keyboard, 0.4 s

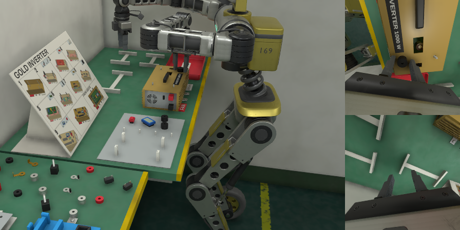R -209 575 1703, 0 100 0, 45 0 -90, 47. L 54 619 1559, 0 100 0, -86 0 50, 38. Base. Camera 710, 2 48 88, 100 -3 0

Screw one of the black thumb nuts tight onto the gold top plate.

L> q48
